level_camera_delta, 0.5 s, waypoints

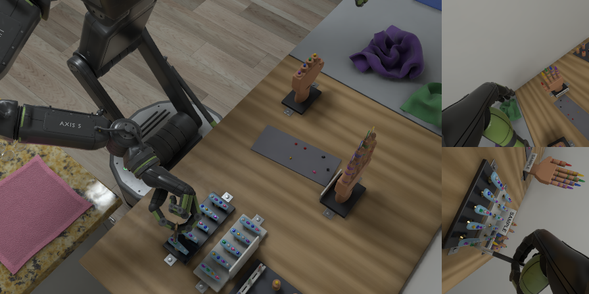R -127 848 346, 2 41 -91, 99 11 7, 1, tips 17 39 107, 18 56 110, 4 55 115, -10 43 56, -22 42 51. L 195 556 723, 0 100 0, -77 0 64, 96, tips 15 12 123, 21 -106 124, 4 -106 125, -13 -107 122, -28 -104 102. Base. Camera 1757, -4 84 54, 100 4 0

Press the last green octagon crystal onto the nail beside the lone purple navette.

R502506501500500500499t503517486i505479482m501495497r500500500l500500500 L500500500 B500500500
